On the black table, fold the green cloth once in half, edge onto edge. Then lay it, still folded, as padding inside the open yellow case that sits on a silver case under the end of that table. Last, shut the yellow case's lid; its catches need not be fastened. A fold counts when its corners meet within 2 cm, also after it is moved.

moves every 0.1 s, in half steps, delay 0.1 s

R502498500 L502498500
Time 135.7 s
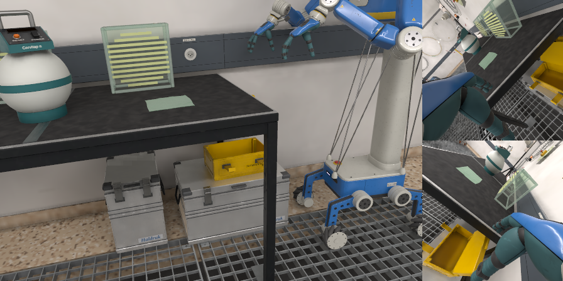C522 R563551675500600500401500487096t515488623i521606624m504606625e634521746 L586548581500600500599500513096t515512623i521394624m504394625e676539553

B500504501
B501513503
B502527507
B503540510
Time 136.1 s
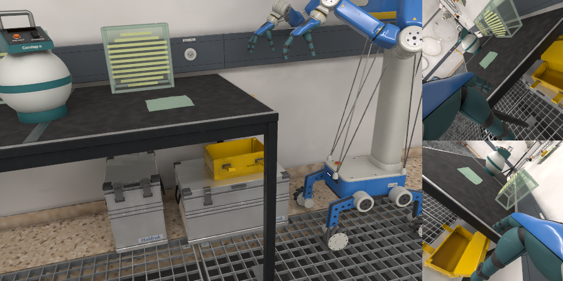C522 R563552671500600499401500486096t515488623i521606624m504606625e633521740 L587547577500600499599500514096t515512623i521394624m504394625e678539547

B504551513
B504560515
B504564517
B504565517
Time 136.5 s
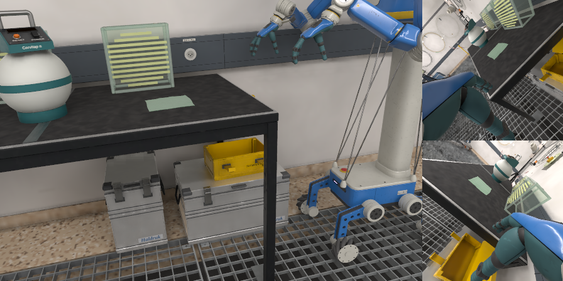C522 R563551639500600500402500482096t515488623i521606624m504606625e630521713 L591548546501600500598499518096t515512623i521394624m504394625e684539522

B505563517
R502498510 B504559516
B504552514
B503543511
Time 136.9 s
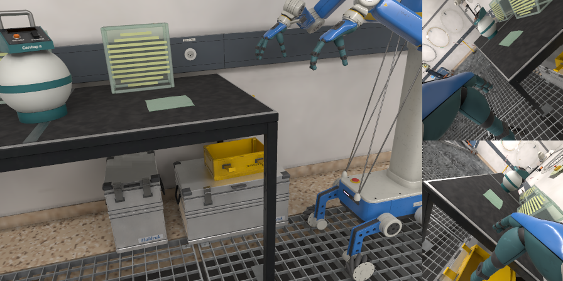C522 R566551607500600500403500477096t515488623i521606624m504606625e630521686 L598548516500600500597500522096t515512623i521394624m504394625e691539497

B502531508
B501518505
B503506502
B510500501
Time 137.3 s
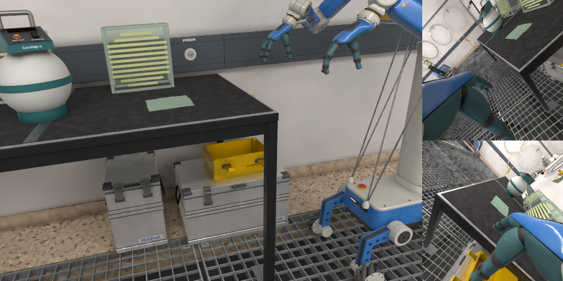C522 R567551595500600501403500476096t515488623i521606624m504606625e630521676 L601548505500600501597500524096t515512623i521394624m504394625e693539488

B521499500
B534500500
B545500500
B554501501
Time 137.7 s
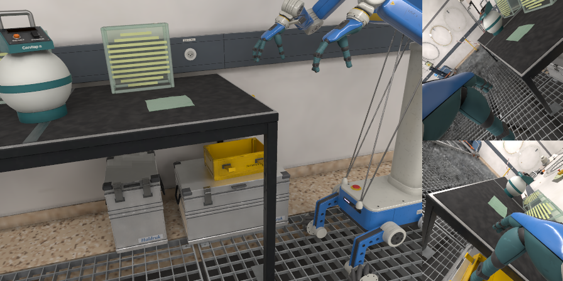C522 R555551595500600500403500476096t515488623i521606624m504606625e617521673 L588547505500600499597500524096t515512623i521394624m504394625e681539486

B561501501
B566501500
B568500500
B568499501
